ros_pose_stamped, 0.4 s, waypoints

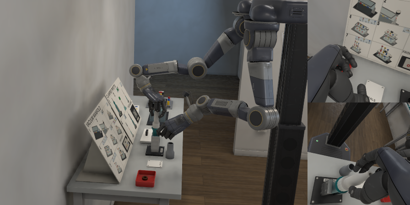R 483 -147 202, 0 0 -100, -92 40 0, 30, tips 15 24 124, 24 70 125, 6 69 125, -10 40 66, -22 39 59. L 433 44 171, 40 -45 -80, -74 -67 0, 23, tips 16 -20 106, 17 -74 108, 6 -44 74, -10 -40 66, -21 -39 59. Base. Camera 365 1765 831, 7 -96 -28, -100 -8 3
right_pose: {position: {x: 0.4834, y: -0.1472, z: 0.2019}, orientation: {x: 0.547, y: -0.837, z: -0.002, w: 0.000}}
right_gripper: {position: 0.0300}
right_thumb: {thumb_x: 0.0153, thumb_y: 0.0244, thumb_z: 0.1245}
right_index: {index_x: 0.0240, index_y: 0.0695, index_z: 0.1254}
right_middle: {middle_x: 0.0062, middle_y: 0.0694, middle_z: 0.1252}
right_ring: {ring_x: -0.0097, ring_y: 0.0400, ring_z: 0.0661}
right_little: {little_x: -0.0216, little_y: 0.0387, little_z: 0.0591}
left_pose: {position: {x: 0.4327, y: 0.0437, z: 0.1712}, orientation: {x: 0.866, y: -0.387, z: 0.289, w: 0.129}}
left_gripper: {position: 0.0234}
left_thumb: {thumb_x: 0.0163, thumb_y: -0.0203, thumb_z: 0.1064}
left_index: {index_x: 0.0165, index_y: -0.0737, index_z: 0.1076}
left_middle: {middle_x: 0.0060, middle_y: -0.0436, middle_z: 0.0741}
left_ring: {ring_x: -0.0099, ring_y: -0.0403, ring_z: 0.0659}
left_little: {little_x: -0.0215, little_y: -0.0388, little_z: 0.0594}
base: {forward: 0.0000, left: 0.0000, turn_left: 0.000}

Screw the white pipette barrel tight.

right_pose: {position: {x: 0.4833, y: -0.1473, z: 0.2022}, orientation: {x: 0.547, y: -0.837, z: 0.000, w: 0.001}}
right_gripper: {position: 0.0203}
right_thumb: {thumb_x: 0.0153, thumb_y: 0.0294, thumb_z: 0.1245}
right_index: {index_x: 0.0240, index_y: 0.0645, index_z: 0.1253}
right_middle: {middle_x: 0.0062, middle_y: 0.0644, middle_z: 0.1252}
right_ring: {ring_x: -0.0097, ring_y: 0.0400, ring_z: 0.0659}
right_little: {little_x: -0.0211, little_y: 0.0385, little_z: 0.0582}
left_pose: {position: {x: 0.4326, y: 0.0432, z: 0.1717}, orientation: {x: 0.866, y: -0.387, z: 0.289, w: 0.129}}
left_gripper: {position: 0.0236}
left_thumb: {thumb_x: 0.0164, thumb_y: -0.0202, thumb_z: 0.1064}
left_index: {index_x: 0.0165, index_y: -0.0738, index_z: 0.1075}
left_middle: {middle_x: 0.0057, middle_y: -0.0437, middle_z: 0.0736}
left_ring: {ring_x: -0.0100, ring_y: -0.0413, ring_z: 0.0655}
left_little: {little_x: -0.0209, little_y: -0.0389, little_z: 0.0590}
base: {forward: -0.0003, left: -0.0005, turn_left: 0.000}
